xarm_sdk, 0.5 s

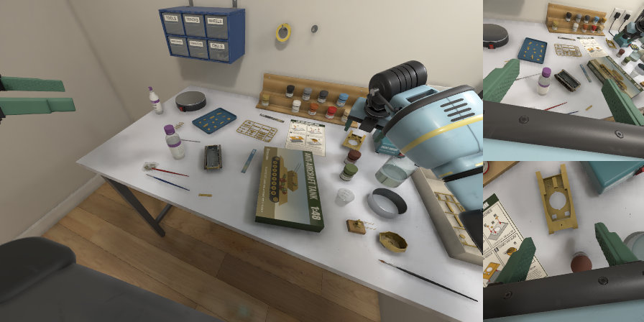R 763 -232 98, 43 -19 -88, -41 -91 -1, 80. L 426 420 291, 81 -48 -32, -50 -87 4, 110. Base. Head 16 46. Camera 230 22 429, 66 19 -72, 27 -96 0
right.set_servo_cartesian([763.5, -231.9, 97.7, -179.6, -27.9, -24.5])
right.set_gripper_position(618)
left.set_servo_cartesian([426.3, 419.8, 291.4, 172.1, -71.1, -22.3])
left.set_gripper_position(850)
base.move(0.0, 0.0, 0.0)
head.move(15.9, 46.3)

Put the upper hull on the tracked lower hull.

right.set_servo_cartesian([780.0, -235.3, 63.9, -179.7, -28.0, -23.9])
right.set_gripper_position(595)
left.set_servo_cartesian([426.3, 419.6, 291.5, 172.0, -71.1, -22.3])
base.move(0.0, -0.1, 0.0)
